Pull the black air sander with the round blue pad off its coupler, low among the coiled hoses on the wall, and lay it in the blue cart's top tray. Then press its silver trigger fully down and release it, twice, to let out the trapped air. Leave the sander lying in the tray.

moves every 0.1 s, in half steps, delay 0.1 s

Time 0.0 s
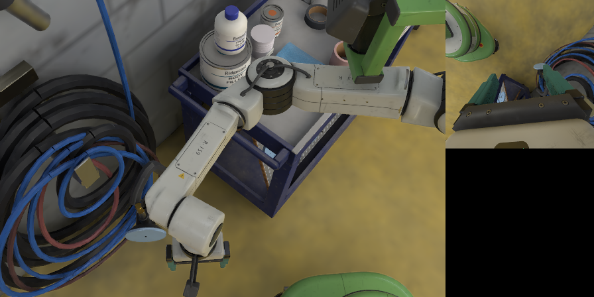C562 R488734303497600496400497492094e524679380

hold
R496508506496502502500
R492522514490506504500
R485538522482512504500
R479548527476516505500
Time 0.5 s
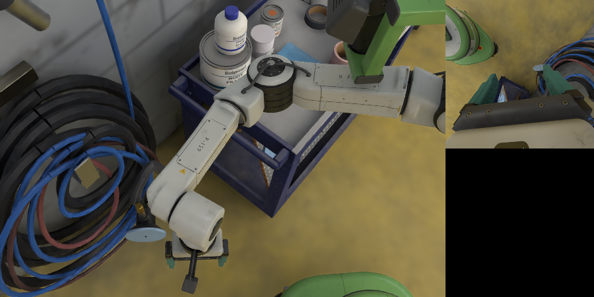C562 R487737304495600492400495495094e525681383

R473554531474518507500
R473556529470518509500
R473556525470520509500
R475554523470520509500
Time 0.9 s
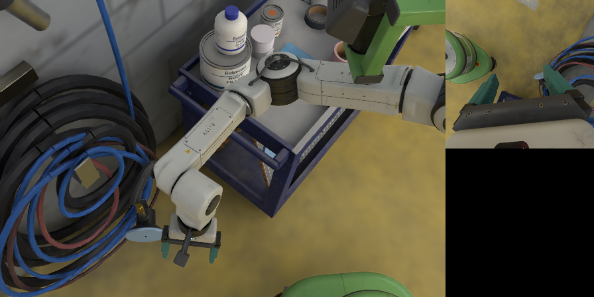C562 R481750311486595471401489512094e534697398

R476548517470520509500
R476546515468520509500
R478542513468520509500
R478538513470520509500
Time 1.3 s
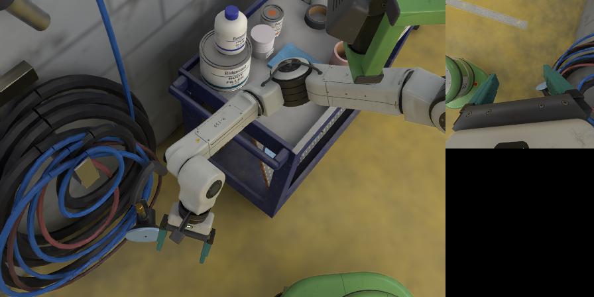C562 R476760315475585453405487528094e545711405

R478534509470520509500
R480532507470520509500
R482530506470520511500
R482526506470520509500
